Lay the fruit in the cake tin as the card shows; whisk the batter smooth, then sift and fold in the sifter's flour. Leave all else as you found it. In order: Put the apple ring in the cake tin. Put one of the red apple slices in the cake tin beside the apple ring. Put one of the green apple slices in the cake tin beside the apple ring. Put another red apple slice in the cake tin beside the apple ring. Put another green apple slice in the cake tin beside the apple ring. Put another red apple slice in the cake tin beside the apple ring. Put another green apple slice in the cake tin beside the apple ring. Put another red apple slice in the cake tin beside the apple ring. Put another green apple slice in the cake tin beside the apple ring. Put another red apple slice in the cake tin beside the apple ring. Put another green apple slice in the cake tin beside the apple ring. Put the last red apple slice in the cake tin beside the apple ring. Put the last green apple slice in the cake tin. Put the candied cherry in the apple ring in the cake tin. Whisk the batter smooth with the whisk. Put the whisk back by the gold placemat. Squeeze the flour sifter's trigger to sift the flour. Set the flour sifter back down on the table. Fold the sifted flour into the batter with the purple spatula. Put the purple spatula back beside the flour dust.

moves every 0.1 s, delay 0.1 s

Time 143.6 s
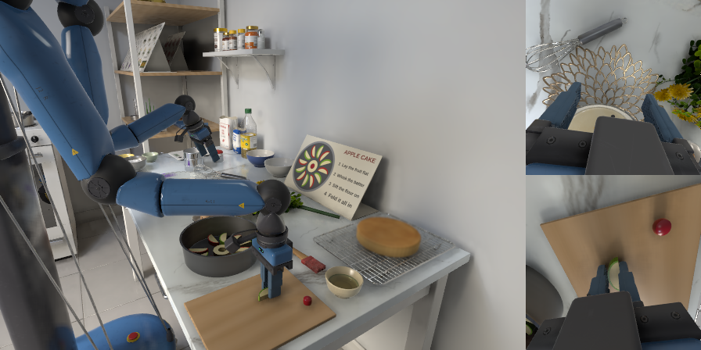C519 R503624389500600500549500413019e424555386 L444591548531592524561500421094e366560487

R493460506500492500500
R486453513500483500500
R478461522500474500500
R471475528499467500500
R469488530499464501500
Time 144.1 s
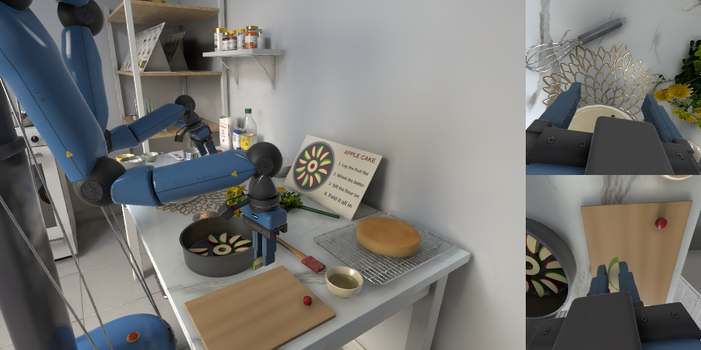C519 R498605394501600500568500427019e418556387 L444591548531592524561500421094e366560487

R470496529500463501500
R472499527500463501500
R473500526500464501500
R474501526500464500500
R474500526501464500500
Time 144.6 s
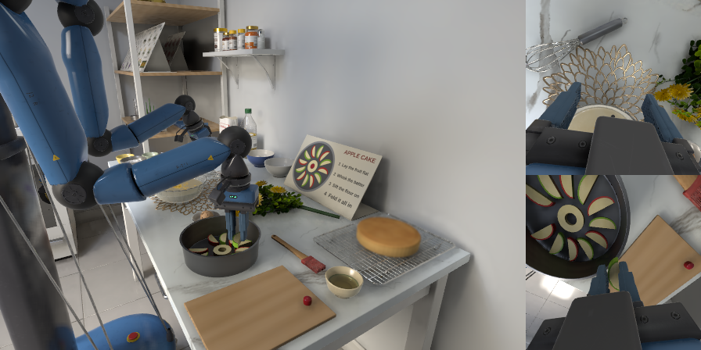C519 R482601410500600499599500487019e407559389 L444591548531592524561500421094e366560487

R474500526501464501500
R473500526500464501500
R472500528500464500500
R470502529500464500500
R467506532500465500500
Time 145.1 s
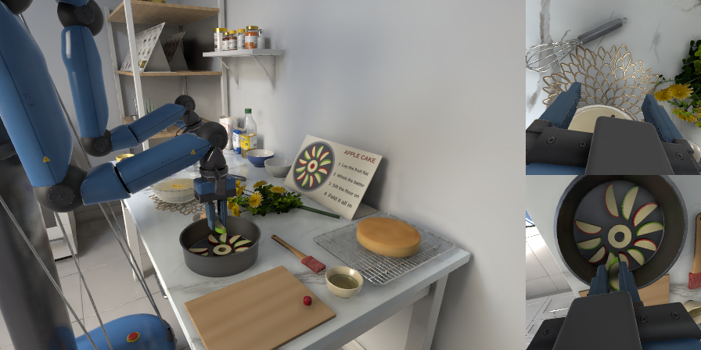C519 R467601425500600499584500554019e398560388 L444591548531592524561500421094e366560487

R466511533500467501500
R476517524501477501500
R487521513501487500500
R495514505
hold
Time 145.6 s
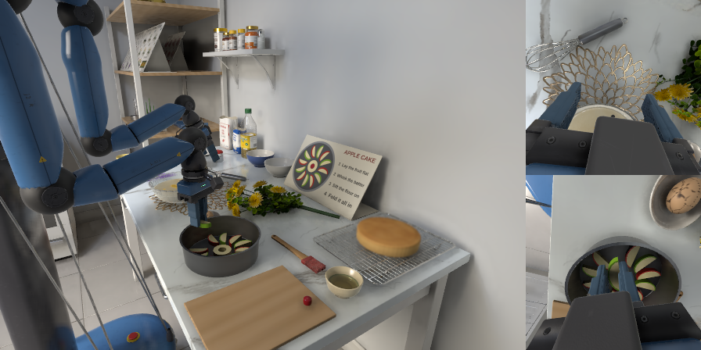C519 R453609438500600499548500588019e394560386 L444591548531592524561500421094e366560487

hold
R500500500500500500500
R500502500
R501511500
R501521500
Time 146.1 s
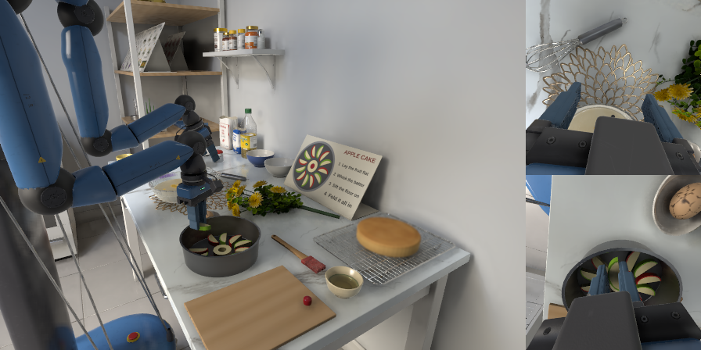C519 R453610439501600500547500588019e393560386 L444591548531592524561500421094e366560487

R501529500
R501531500
R500523500
R500513500501500500504
R500505500
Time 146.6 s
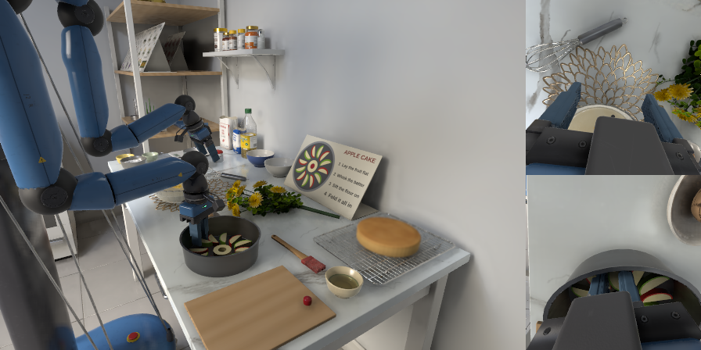C519 R453624439500600499547500588019e393560386 L444591548531592524561500421094e366560487

R500501499500500500500
hold
hold
hold
R500498501
R500486500
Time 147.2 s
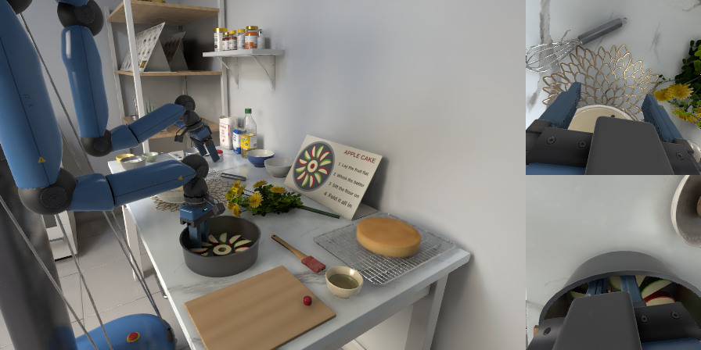C519 R453625438500600500547500588023e393560386 L444591548531592524561500421094e366560487

R501471499
R507457494
R516450487500501500509
R529459476
R540474466499501501500
